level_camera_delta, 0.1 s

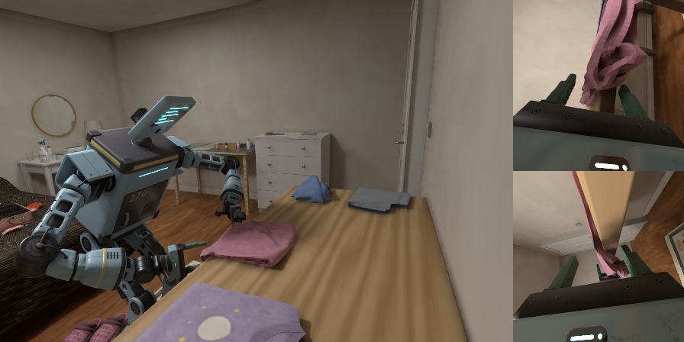R -222 543 955, 91 0 41, 0 100 0, 79. L -93 544 1210, 32 0 -95, 0 100 1, 79. Base. Camera 1333, -1 24 97, 100 4 0

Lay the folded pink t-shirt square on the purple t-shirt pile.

R507500515500500500500 L492500486 B500500500
